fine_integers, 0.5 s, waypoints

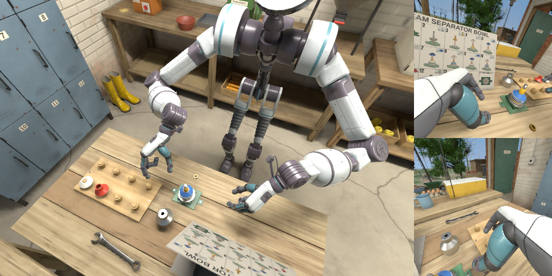R 716 -248 126, 43 36 -82, 68 -74 3, 47, tips 21 11 154, 21 104 155, 8 54 93. L 679 81 93, -1 -70 -71, -100 1 0, 19, tips 21 -30 153, 22 -85 155, 9 -54 93. Base. Camera 1013 90 899, -56 -23 -79, -40 92 2
71581,-24786,12600,-26352,-10429,-8350,4738,2093,1136,15367,2146,10402,15469,848,5424,9262,67919,8076,9295,17530,-17735,7155,1913,2108,-3031,15318,2243,-8541,15490,877,-5427,9272,0,0,0

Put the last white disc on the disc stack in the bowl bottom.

77028,-43042,11550,-27230,-8830,-8651,4783,2100,1147,15369,2150,10457,15465,850,5426,9274,67891,8028,9334,17531,-17739,7154,1913,2120,-3024,15321,2221,-8515,15483,875,-5425,9281,-4,-2,2
